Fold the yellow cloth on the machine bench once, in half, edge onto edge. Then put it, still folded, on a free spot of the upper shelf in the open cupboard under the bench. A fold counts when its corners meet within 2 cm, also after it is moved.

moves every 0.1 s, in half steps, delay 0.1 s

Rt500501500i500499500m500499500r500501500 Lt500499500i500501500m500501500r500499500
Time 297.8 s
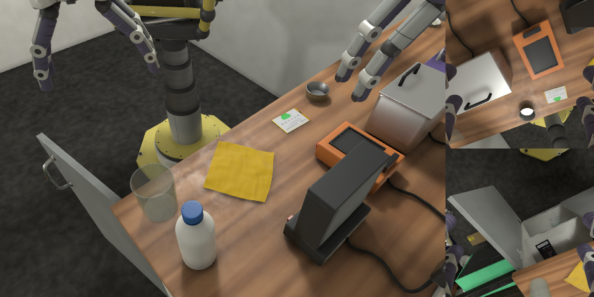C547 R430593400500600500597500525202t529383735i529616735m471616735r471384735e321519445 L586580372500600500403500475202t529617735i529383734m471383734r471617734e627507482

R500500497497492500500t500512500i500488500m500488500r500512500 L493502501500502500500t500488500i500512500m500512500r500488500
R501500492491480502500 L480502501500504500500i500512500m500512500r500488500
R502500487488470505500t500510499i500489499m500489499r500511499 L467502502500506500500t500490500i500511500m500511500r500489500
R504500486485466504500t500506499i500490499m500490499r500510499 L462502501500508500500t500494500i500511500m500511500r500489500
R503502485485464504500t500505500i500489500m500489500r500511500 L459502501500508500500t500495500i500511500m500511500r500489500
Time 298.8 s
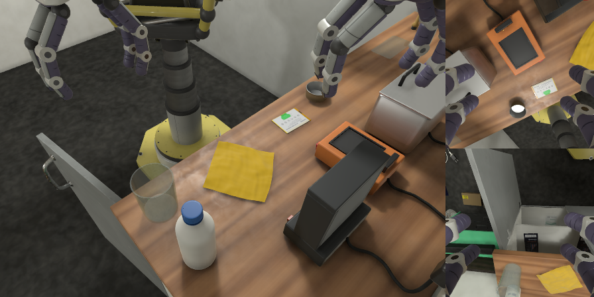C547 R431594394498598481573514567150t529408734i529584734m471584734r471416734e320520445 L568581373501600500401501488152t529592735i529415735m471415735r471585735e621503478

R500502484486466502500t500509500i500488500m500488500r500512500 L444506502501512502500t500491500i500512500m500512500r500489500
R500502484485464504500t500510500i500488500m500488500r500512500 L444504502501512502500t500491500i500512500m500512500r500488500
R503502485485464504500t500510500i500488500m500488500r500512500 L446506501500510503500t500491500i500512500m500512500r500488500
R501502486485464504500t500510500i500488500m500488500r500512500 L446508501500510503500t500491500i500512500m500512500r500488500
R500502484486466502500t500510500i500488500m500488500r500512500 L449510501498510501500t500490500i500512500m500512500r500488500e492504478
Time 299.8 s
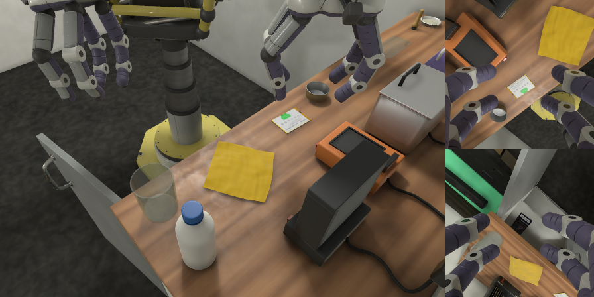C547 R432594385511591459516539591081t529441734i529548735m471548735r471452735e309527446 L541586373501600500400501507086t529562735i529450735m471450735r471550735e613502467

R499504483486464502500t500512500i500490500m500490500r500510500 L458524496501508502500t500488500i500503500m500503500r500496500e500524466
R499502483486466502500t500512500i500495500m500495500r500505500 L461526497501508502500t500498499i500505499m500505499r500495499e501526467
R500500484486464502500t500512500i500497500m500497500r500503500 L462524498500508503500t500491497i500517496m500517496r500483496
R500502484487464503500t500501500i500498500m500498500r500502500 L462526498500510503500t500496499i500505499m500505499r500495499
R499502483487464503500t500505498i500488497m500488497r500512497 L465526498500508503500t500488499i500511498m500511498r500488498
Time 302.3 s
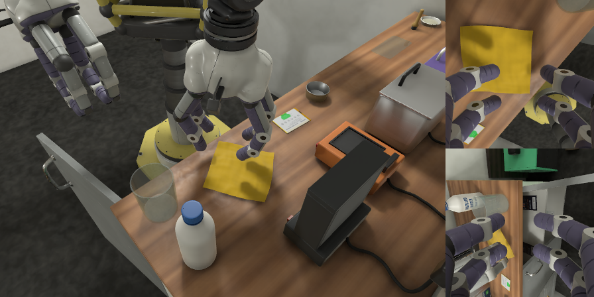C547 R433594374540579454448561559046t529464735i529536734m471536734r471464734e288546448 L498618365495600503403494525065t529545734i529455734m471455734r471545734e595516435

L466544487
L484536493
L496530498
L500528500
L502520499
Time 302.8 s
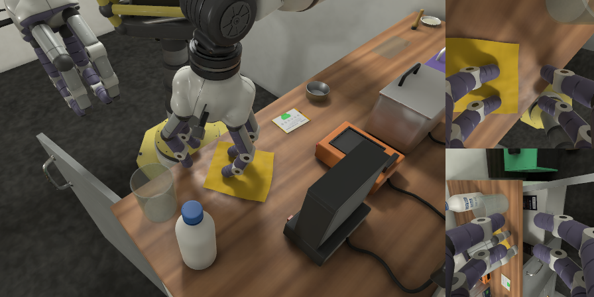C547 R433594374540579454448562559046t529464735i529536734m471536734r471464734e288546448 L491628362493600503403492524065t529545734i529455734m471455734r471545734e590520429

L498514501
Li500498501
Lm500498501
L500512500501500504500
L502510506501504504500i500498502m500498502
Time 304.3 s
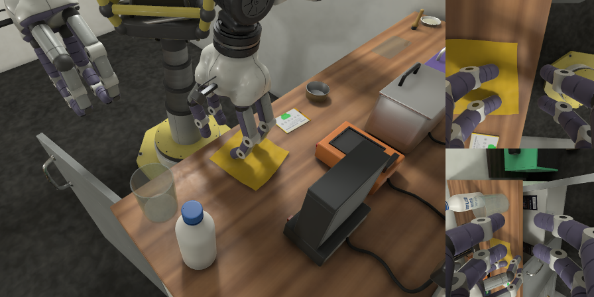C547 R433594374541579454448562559046t529464735i529536734m471536734r471464734e288547449 L502628381495600503426494568067t529545734i529453735m471455735r471545734e606524437

L494518552486516483500i500500499e478472505
L482522547482508479500i500501499e452454499
L474522543478502477500m500501500e437458488
L473522539479500478500i500501500m500504500e440476475
L474520535479500481500m500505499e443494467
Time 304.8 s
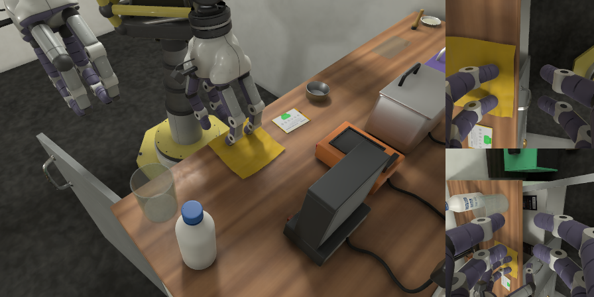C547 R433594374540579454448561559046t529464735i529536734m471536734r471464734e288547448 L499631391513598485435520574067t529545734i529453735m471449735r471545734e598515438

L481516524487500488500i500502500m500505499e460502471
Lm500505499
Li500503500m500505500
Lm500505500
Li500504500
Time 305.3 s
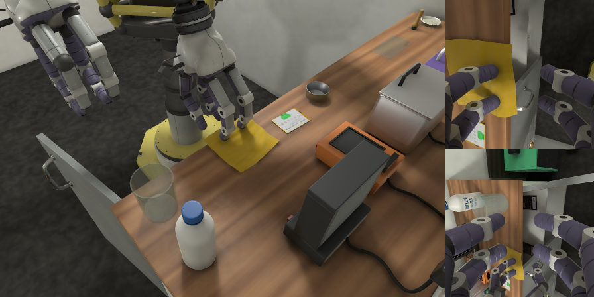C547 R433594374540579454448561559046t529464735i529536734m471536734r471464734e288547448 L497633395521595475438532571067t529545734i529453735m471452735r471545734e588513433

L500506503e509512495
L498506504501504502500m500505499e512522490
L498506507e515528487
L498506507504504502500i500504499e518530487
L500502506500504497500m500504500e505516490
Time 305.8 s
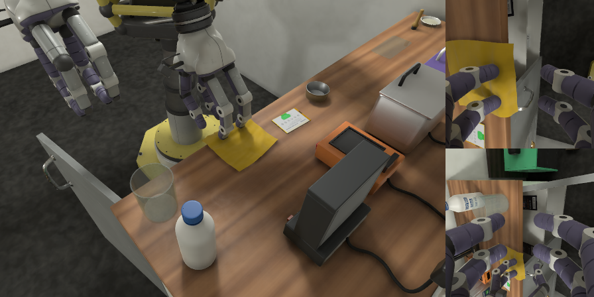C547 R433594374540579454448562559046t529464735i529536734m471536734r471464734e288547448 L496633396521595475439533572066t529545734i529454735m471455734r471545734e589515432

L500496503492502494500r500499500
L506496495484500487500t500496500i500500501m500505500r500495500e476506481
L516502484479500481500i500498500e477550451
L521514475478500480500t500496500i500498500m500504500r500496500e483590430
L519516473478500480500t500496500m500503500r500496500e483608428
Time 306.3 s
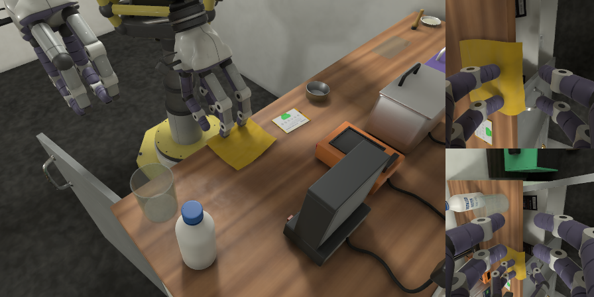C547 R433594374540579453448562559046t529464735i529536734m471536734r471464734e288546449 L499632394529589464444547569061t529542734i529455734m471460734r471541734e587520427

L518510477479500481500t500496500m500504500r500496500e484616432
L514506483483500486500t500496500m500504500r500496500e487582453
L511502485t500496500m500504500r500496500e487534482
L504494492t500496500m500504500r500496500e492502496
L500494497t500496500m500504500r500496500e493486504
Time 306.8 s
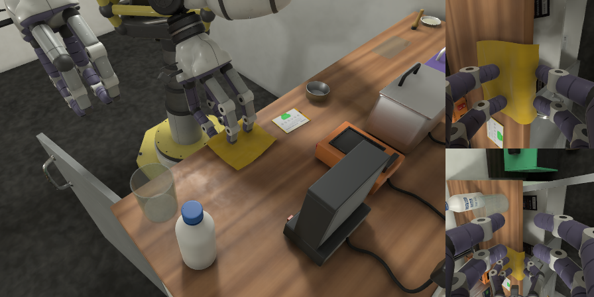C547 R433594374540579454448561559046t529464735i529536734m471536734r471464734e288547448 L503633388538579453450561562055t529535734i529454734m471466734r471535734e585541414

L498496501503500500500t500496500m500504500r500496500e494478508
L498496504t500493500m500504500r500493500e499478508
L498494504503500503500t500496500m500504500r500496500e499480511
L497494503503500503500t500496500m500504500r500493500e503482510
L497494503503500503500t500496500m500504500r500496500e503482510
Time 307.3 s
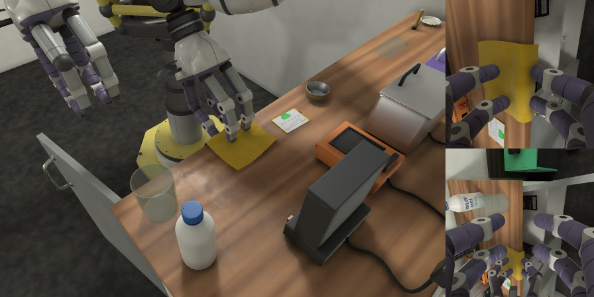C547 R433594374540579454448562559046t529464735i529536734m471536734r471464734e288547448 L502632389537581454449559563048t529528734i529454734m471472734r471528734e585536416

L498494504503500503500m500504500r500496500e503482510
L498496504503500503500t500496500m500504500r500496500e503484510
L495494504503500503500t500496500m500504500r500496500e502480512
L495494504504500502500m500504500r500496500e501482510
L497494503504500502500t500496500m500504500r500496500e502484509
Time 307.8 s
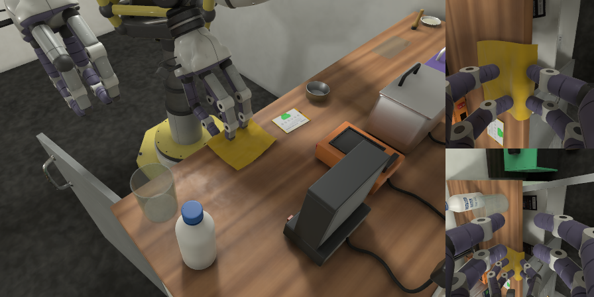C547 R433594374540579454448561559046t529464735i529536734m471536734r471464734e288547448 L501631390536582456448557564042t529522734i529454734m471477734r471522734e585532419

L497496503503500503500t500496500m500504500r500496500e504490507
L498496504503500503500m500504500r500496500
L498496504504500502500t500496500m500504500r500496500e506492508
L498496501504500502500t500496500m500504500r500496500e503484510
Lm500504500r500496500e502484509
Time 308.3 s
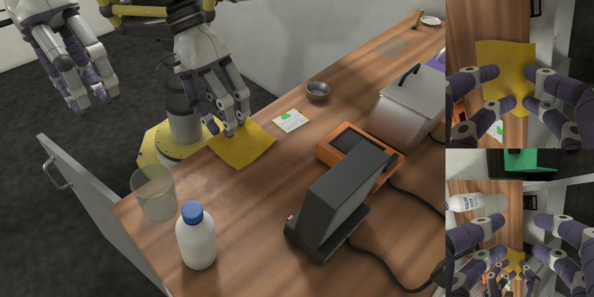C547 R433594374540579454448562559046t529464735i529536734m471536734r471464734e288547449 L501630391534584458447554566036t529516734i529454734m471483734r471516734e586529420

L498498501501500502500t500496500m500504500r500496500
Lt500496500m500504500r500496500
L500502500m500504500r500496500
Lt500496500m500504500r500495500
Lt500496500m500505500r500495500
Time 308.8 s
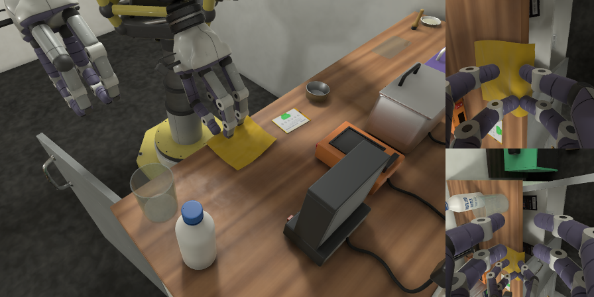C547 R433594374540579454448562559046t529464735i529536734m471536734r471464734e288547448 L500630391534585459447553566031t529510734i529454734m471488735r471512735e586527422

Lm500505500r500494500
Lt500497500m500507499r500494499
Lt500497499i500506499m500508496r500492496
Lt500489495i500520496m500520490r500479490
Lt500482490i500531491m500532483r500467482
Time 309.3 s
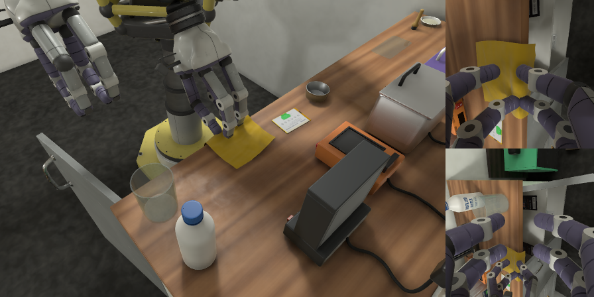C547 R433594374540579454448562559046t529464735i529536734m471536734r471464734e288547448 L500630391534585459447553566016t529503733i529461733m471490735r471510736e586527422

Lt500482490i500530490m500536481r500463480
Lt500488494i500519494m500537481r500463480
Lm500536481r500463480
Lm500536481
Lt500489494i500517494m500537481r500462480
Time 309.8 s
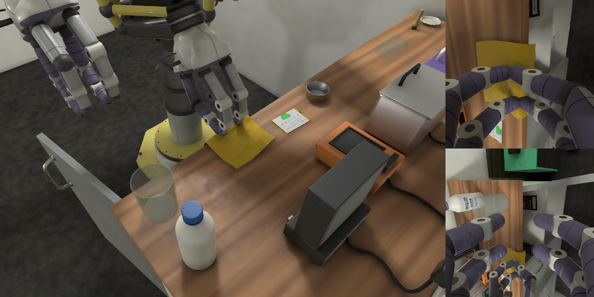C547 R433594374540579454448562559046t529464735i529536734m471536734r471464734e288547448 L500630391534585459447553566000t529494729i529474730m471491735r471509736e586527422

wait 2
L500498500t500494496i500515495m500531483r500468483
L502496499t500513502i500505499m500509492r500491492
L502494499501500502500t500535505i500493503m500482498r500517498
L502492499503500503500t500531504i500487504m500477499r500527499
L500492500503500503500t500528503i500487504m500475502
L498492501503500503500
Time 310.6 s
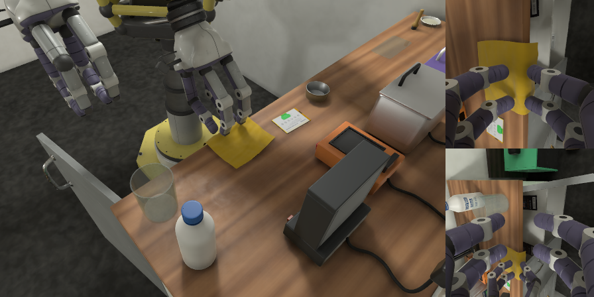C547 R433594374540579454448562559046t529464735i529536734m471536734r471464734e288547448 L500628391533586460446551567034t529526733i529467733m471474733r471527734e587527422

L495494504t500508501m500493501
L494496505
L494498508
L492502509
L494508508
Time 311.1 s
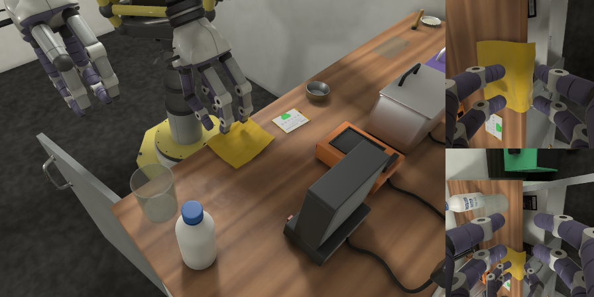C547 R433594374540579454448562559046t529464735i529536734m471536734r471464734e288547448 L499627393532586461446550567048t529537734i529464734m471464735r471537734e587526423

L494512505e492510491
L497514503e493524485
L498516501499500498500e494530481
L503518497497500497500e494530481
L505516496495500497500e496528483
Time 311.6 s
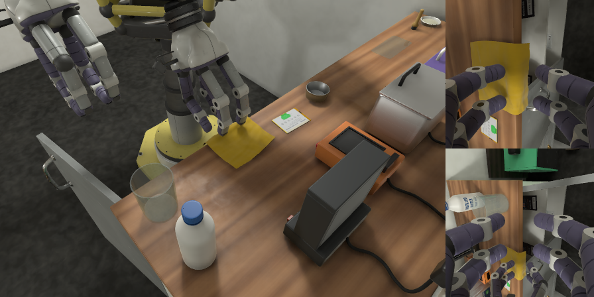C547 R433594374540579454448561559046t529464735i529536734m471536734r471464734e288547448 L498631393532586460446551567048t529537734i529464734m471464735r471537734e585530420

L503510495
hold
hold
hold
L500508500500496500500e498520488
L500516500500492500500e496538480
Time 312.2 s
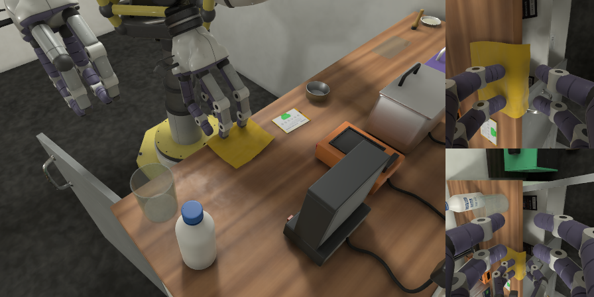C547 R433594374540579454448562559046t529464735i529536734m471536734r471464734e288547448 L499632392534585459446553565048t529537734i529464734m471464735r471537734e585535417

L500518500e494538481
L502512499e498526488
L505510496496502495500e497532484
L511510491492504494500e499550480
L512512490491506492500e499544483
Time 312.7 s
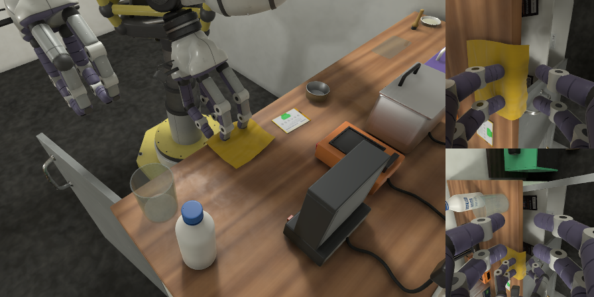C547 R433594374540579453448562559046t529464735i529536734m471536734r471464734e288547449 L499635392536584459445555563048t529537734i529463734m471463735r471537734e584542414

L515510490491506492500e499530490
L510508494493504495500m500502500
hold
hold
Li500501501
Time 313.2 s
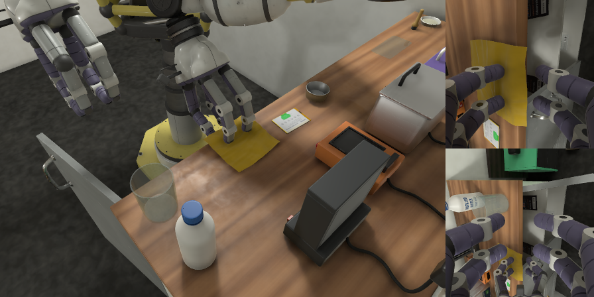C547 R433594374540579454448562559046t529464735i529536734m471536734r471464734e288547448 L502636390539579452451562561049t529537734i529463734m471462735r471537734e584548411

L499502498
L500494497m500503499
L500486494e505500503
L504484489m500501500e511494507
L508486485503498500500i500500499m500499500e513480512
L511480488504498502500e515458524
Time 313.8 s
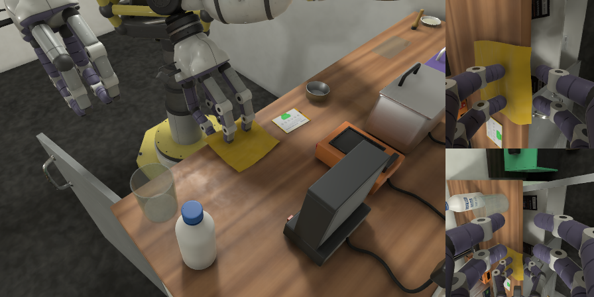C547 R433594374540579454448562559046t529464735i529536734m471536734r471464734e288547449 L502634389538579452450561561048t529537734i529464735m471465734r471537734e585547412

L506472495504500505500m500499500e517448530
L503468497504500505500e515448530
L502474499504500505500e512462524
L502482496505500503500e512470521
L502488496e511474517
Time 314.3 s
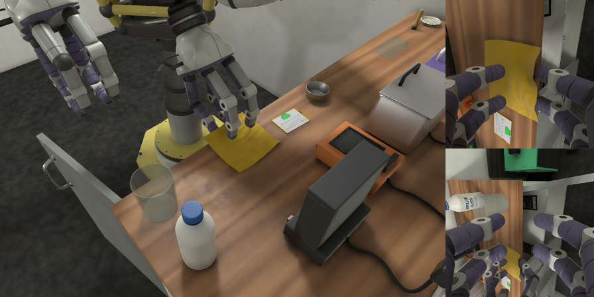C547 R433594374540579454448562559046t529464735i529536734m471536734r471464734e288547449 L503627387536582456448557563048t529537734i529464734m471464734r471537734e589534419

L503492497501500502500e508484512
hold
hold
Lt500495500i500504500m500504500r500496500
Le497486505
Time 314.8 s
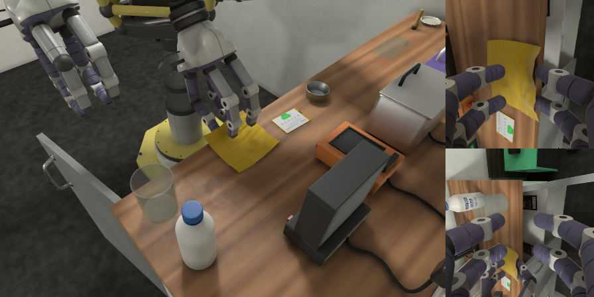C547 R433594374540579454448562559046t529464735i529536734m471536734r471464734e288547448 L504626387536583457448556564048t529537734i529464734m471464734r471537734e590533421

Lt500495500i500504500r500496500
L498498501t500495500i500504500m500504500r500501500e497484505
Lt500495500i500504500m500504500
L500500500t500495500i500504500m500504500r500501500
Lt500495500i500504500m500504500
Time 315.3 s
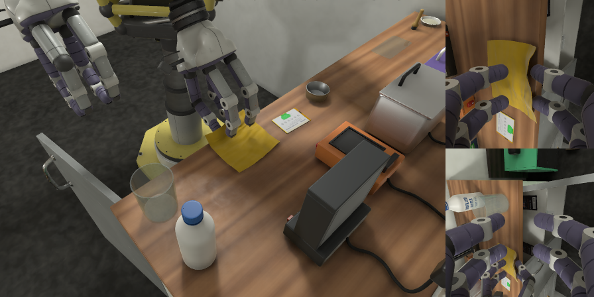C547 R433594374540579454448562559046t529464735i529536734m471536734r471464734e288547448 L504626387536583457448556564034t529529734i529469734m471469734r471535734e589529422

Lt500495500i500504500m500504500
Lt500495500i500504500m500504500
Lt500495500i500504500m500504500
Lt500495500i500504500m500504500
Lt500495500i500504500m500504500
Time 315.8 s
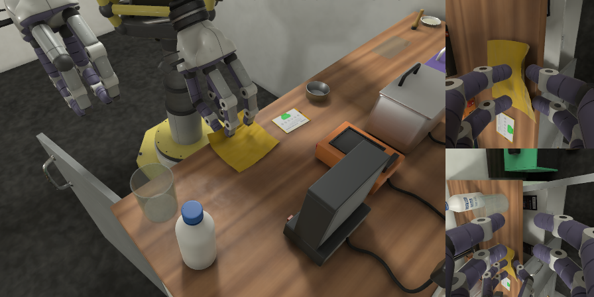C547 R433594374540579454448562559046t529464735i529536734m471536734r471464734e288547448 L504626387536583457448556564019t529520734i529476734m471476734r471535734e589530422

Lt500495500i500504500m500504500
Lt500495500i500504500m500504500
Lt500495500i500504500m500504500
Lt500495500i500504500m500504500
Lt500495500i500504500m500504500
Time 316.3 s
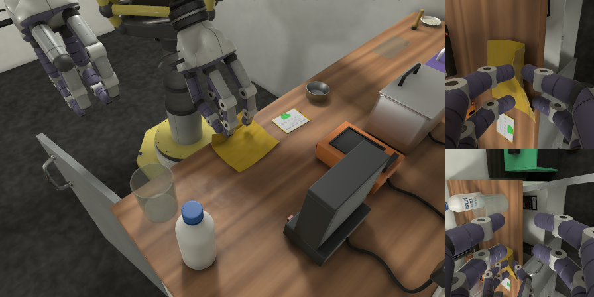C547 R433594374540579454448562559046t529464735i529536734m471536734r471464734e288547448 L504626387536583457448556564006t529513734i529481734m471481734r471535734e589530422

Lt500495500i500504500m500504500
Lt500495500i500504500m500504500
Li500505500m500504500
Li500506499m500504500
Lt500498499i500502499m500504500
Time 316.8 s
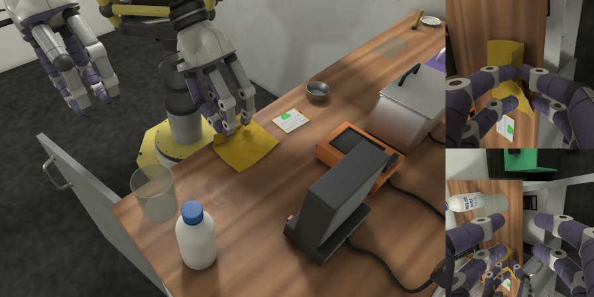C547 R433594374540579454448562559046t529464735i529536734m471536734r471464734e288547448 L504626387536583457448556564000t529508736i529484735m471487734r471535734e589530422

Lm500504500
Lm500504500
Lm500504500
Lt500494497i500507497m500504498r500495499
Lt500486493i500520491m500515492r500482494
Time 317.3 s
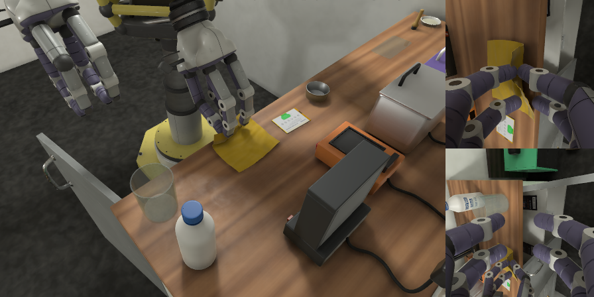C547 R433594374540579454448562559046t529464735i529536734m471536734r471464734e288547448 L504626387536583457448556564000t529508736i529483735m471492734r471535734e589530422

Lt500478489i500531485m500526486r500471490
Lt500481491i500527488m500517491r500477492
Lt500481491m500514493e497490505
L498500501t500480490i500528487m500515492r500483494e495480510
Li500529487m500516492r500482494e492474512
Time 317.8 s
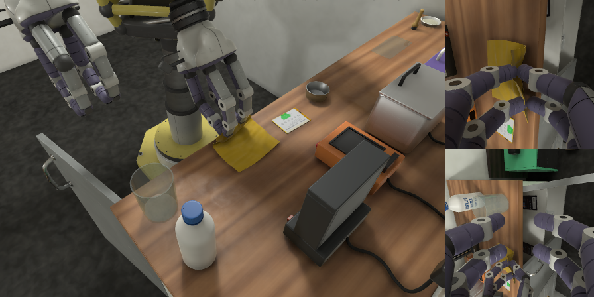C547 R433594374540579454448562559046t529464735i529536734m471536734r471464734e288547448 L504626387535583456448556564000t529507735i529484735m471501730r471525731e589529422

Lt500479489i500530486m500517491r500481493e495474512
Lt500478489i500531485r500480492e495474512
Lt500477489i500532485m500519490r500479492e495476512
Lt500477488i500533484m500520489r500478491
L498498501t500476487i500534483m500521488r500477490
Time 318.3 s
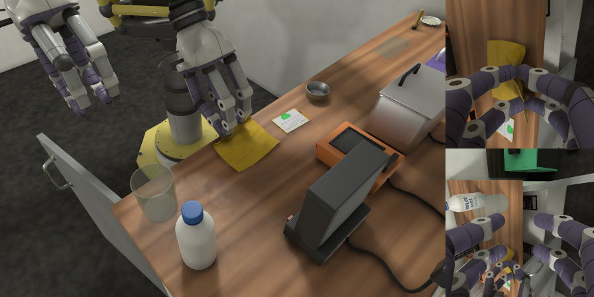C547 R433594374540579454448562559046t529464735i529536734m471536734r471464734e288547449 L504626387536583456448556564000t529507735i529484735m471501730r471525732e586522425

Lt500475487i500535483m500522488r500476490
hold
L500500503
hold
hold
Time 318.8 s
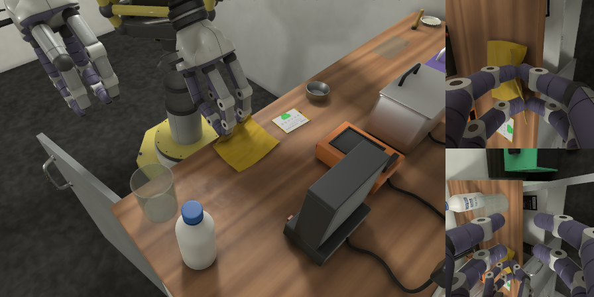C547 R433594374540579454448562559046t529464735i529536734m471536734r471464734e288547449 L503626387536583457448556564000t530507735i529485734m471501730r471525732e586522425

hold
hold
hold
hold
hold
hold
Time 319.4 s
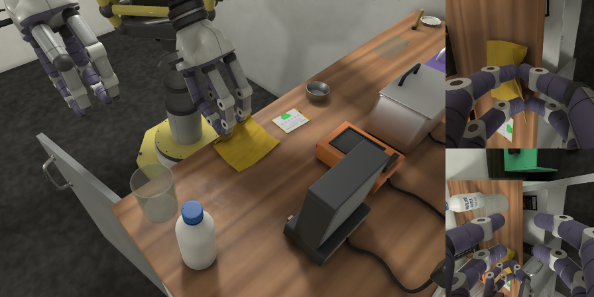C547 R433594374540579454448562559046t529464735i529536734m471536734r471464734e288547449 L503626387536583457448556564000t530507735i529486734m471501730r471525732e586522425

hold
hold
hold
hold
hold
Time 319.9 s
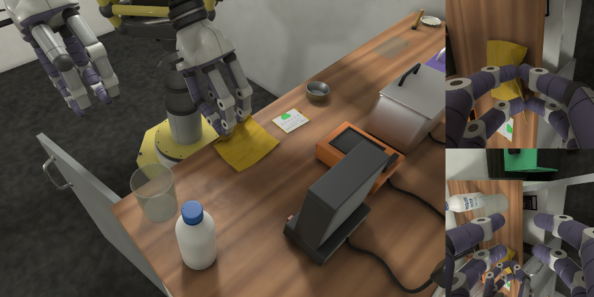C547 R433594374540579454448562559046t529464735i529536734m471536734r471464734e288547448 L503626387535583457448556564000t530507735i529486734m471501730r471525732e586522426

hold
hold
hold
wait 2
L506488492508504506500
L511476485517508514500
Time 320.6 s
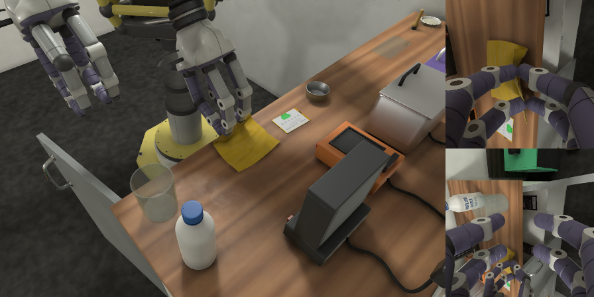C547 R433594374540579454448562559046t529464735i529536734m471536734r471464734e288547448 L503626387535583457448556565000t530507735i529486734m471502730r471525732e586522426

L519468479524512519500
L519472476524512519500
L521474469525512518500
L524482469525510518500
L526488465525512518500e549530521
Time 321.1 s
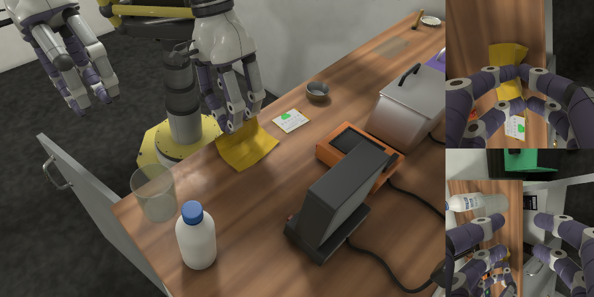C547 R433594374540579453448562559046t529464735i529536734m471536734r471464734e288547449 L507619382518595474449532580000t530507735i529486734m471502730r471525732e604528433

L529496463524512516500e538518520
L529506463522510513500e526518512
L527518464520510512500e518516506
L527526467516508510500e508508504
L522522471512506508500e506506500
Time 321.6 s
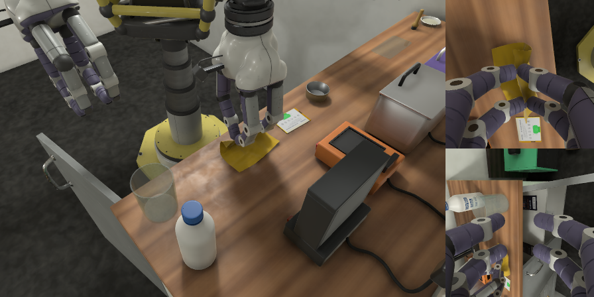C547 R433594374540579453448562559046t529464735i529536734m471536734r471464734e288547449 L514621374503600495455506589000t530507735i529486734m471502730r471525732e613535436

L513512484507504505500e504508499
Le500500500
hold
L498498501
hold
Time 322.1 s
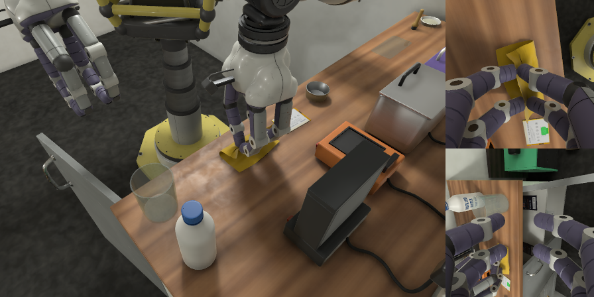C547 R433594374540579453448562559046t529464735i529536734m471536734r471464734e288547449 L516623371500600500457500590000t530507735i529486734m471502730r471524732e614535436

L502502499
L505506493495496497500
L510512487486494493500
L511518488485492492500
L509520492485492492500
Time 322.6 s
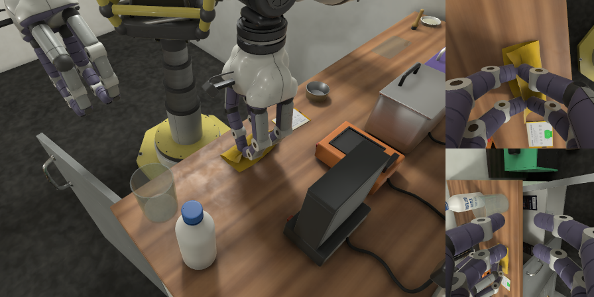C547 R433594374540579454448562559046t529464735i529536734m471536734r471464734e288547448 L517625369503600494454507589000t530507735i529486734m471502730r471524732e614535437

L506522495486492493500
L503522497488492495500t499475487i500533484m500521488
L502512499492488496500t499487491i500521489m500508494r500484494e495500497
L503502497495484497500t499510497i500498497m500483502r500499500e490496495
L505504496497480497500t499520499i500481501m500466505r500509503
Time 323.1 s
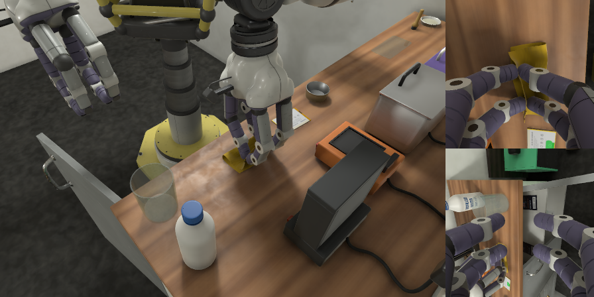C547 R433594374540579454448562559046t529464735i529536734m471536734r471464734e288547448 L519629367510598484445518582000t530510733i529487732m471498729r471523731e613533437

L505500496497480497500t499527501i500476502m500464505r500513504
L504498499497480497500t500525502m500476503r500513503
L506502498497480497500t500519502i500492501m500491501r500511503
L507504499500480497500t500514502i500499500m500499500r500509502
L506504500500482497500t500508502m500501500r500504502
